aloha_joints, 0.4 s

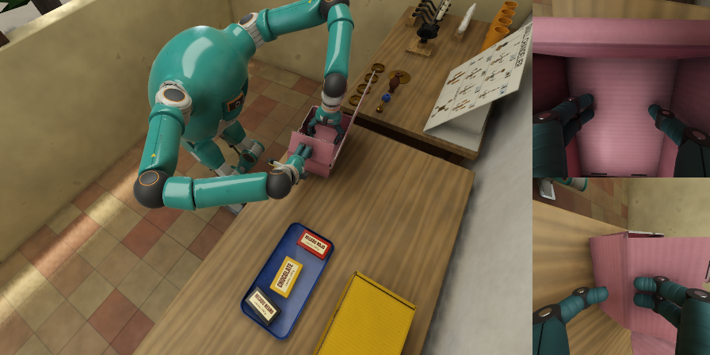R joints 106 84 -74 100 147 -57 -72, 520 -130 84, -6 81 -58, -5 58 81, 30, tips 0 -24 129, 12 23 130, -12 22 130. L joints 141 48 -105 95 -67 71 71, 516 48 19, -1 0 -100, 100 4 -1, 75, tips 0 47 145, 12 -45 147, -12 -45 147. Torso joints 323. Base. Camera 715 -604 785, -32 43 -84, 85 52 -6
[2.459, 0.843, -1.836, 1.667, -1.166, 1.237, 1.243, 0.59, 0.000, 0.047, 0.145, 0.012, -0.045, 0.147, -0.012, -0.045, 0.147, 1.842, 1.466, -1.287, 1.749, 2.567, -0.989, -1.262, 0.24, 0.000, -0.024, 0.129, 0.012, 0.023, 0.130, -0.012, 0.022, 0.130, 0.323, 0.000, 0.000, 0.000]

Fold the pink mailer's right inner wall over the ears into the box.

[2.451, 0.839, -1.847, 1.677, -1.186, 1.216, 1.258, 0.58, 0.000, 0.046, 0.145, 0.012, -0.043, 0.147, -0.012, -0.045, 0.147, 2.058, 1.384, -1.406, 1.789, 2.346, -1.012, -0.980, 0.24, 0.000, -0.024, 0.129, 0.012, 0.023, 0.131, -0.012, 0.023, 0.130, 0.322, 0.000, 0.000, 0.000]
